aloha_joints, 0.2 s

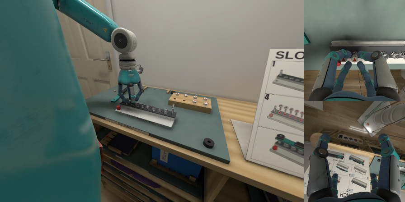R joints 127 60 -104 112 -54 75 155, 383 -168 317, 0 0 -100, 0 100 0, 126, tips 0 -73 123, 72 0 123, 0 72 123, -72 0 123. L joints 51 104 -79 132 -98 58 28, 278 438 73, 1 -1 -100, 97 -26 1, 23, tips 0 19 123, 18 0 123, 0 -18 123, -18 0 123. Torso joints 488. Base. Head 55 28. Camera 129 75 269, 51 72 -47, 82 -57 0
[0.898, 1.817, -1.378, 2.303, -1.709, 1.012, 0.486, 0.19, 0.000, 0.019, 0.123, 0.018, 0.000, 0.123, 0.000, -0.018, 0.123, -0.018, 0.000, 0.123, 2.219, 1.054, -1.818, 1.956, -0.948, 1.315, 2.709, 1.00, 0.000, -0.073, 0.123, 0.072, 0.000, 0.123, 0.000, 0.072, 0.123, -0.072, 0.000, 0.123, 0.488, 0.000, 0.000, 0.000, 0.960, 0.488]

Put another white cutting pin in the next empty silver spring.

[0.912, 1.819, -1.366, 2.303, -1.689, 1.030, 0.481, 0.20, 0.000, 0.019, 0.123, 0.019, 0.000, 0.124, 0.000, -0.019, 0.123, -0.019, 0.000, 0.123, 2.219, 1.055, -1.819, 1.956, -0.948, 1.315, 2.708, 1.00, 0.000, -0.073, 0.123, 0.072, 0.000, 0.123, 0.000, 0.072, 0.123, -0.072, 0.000, 0.123, 0.488, 0.000, 0.000, 0.000, 0.958, 0.488]
